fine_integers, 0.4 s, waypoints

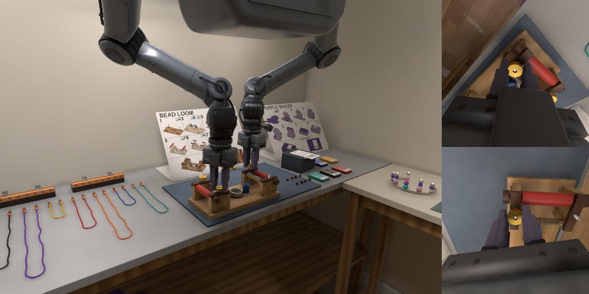R 281 -246 104, 0 -1 -100, -97 -23 0, 24. L 181 -35 106, 0 1 -100, 83 56 0, 24. Base. Camera -459 417 457, 78 -56 -28, -57 -82 2
28139,-24596,10411,24567,-19508,75,2390,18098,-3458,10574,-14754,-27664,-40,2373,0,0,0

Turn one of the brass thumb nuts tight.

28098,-24469,10306,14121,-28014,-51,1967,18144,-3585,10467,-24942,-19107,-70,2002,-11,0,0
